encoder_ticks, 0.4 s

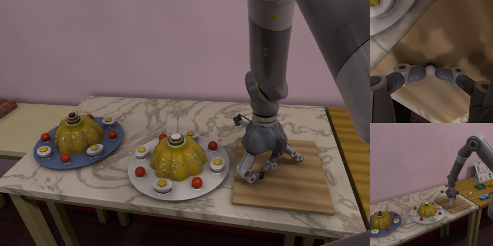R joints -16 37 -25 121 22 32 33, 512 -55 24, 1 -2 -100, 30 -95 2, 14, tips 0 -21 158, 30 120 162, 0 16 159, -30 123 158. Torso joints 814. Base. Camera -33 277 592, 82 -19 -53, -27 -96 -7
1869,2466,1762,3423,2295,2414,2418,14,0,-21,158,30,120,162,0,16,159,-30,123,158,814,0,0,2048

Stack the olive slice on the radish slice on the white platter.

1862,2456,1754,3424,2286,2424,2421,11,0,-20,157,30,121,160,0,14,159,-30,118,162,814,0,0,2048
